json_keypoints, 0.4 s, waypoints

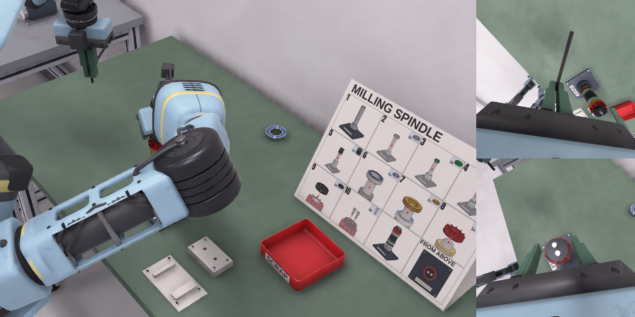R 540 17 207, 17 62 -77, 97 -26 0, 59. L 496 216 272, 1 0 -100, 66 -75 1, 4. Base. Camera -7 -895 1006, 49 59 -64, 77 -64 1
{"right": {"points": [519.5, -57.0, 299.1, 501.3, 27.5, 206.9, 578.1, 7.0, 207.1]}, "left": {"points": [495.6, 216.5, 391.6, 504.3, 207.0, 271.7, 488.3, 225.3, 271.6]}, "base": [0.0, 0.0, 0.000]}

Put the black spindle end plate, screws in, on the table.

{"right": {"points": [519.1, -57.4, 297.5, 500.9, 27.1, 205.3, 577.7, 6.6, 205.6]}, "left": {"points": [495.2, 216.5, 392.0, 502.6, 208.5, 272.1, 489.4, 223.6, 271.9]}}
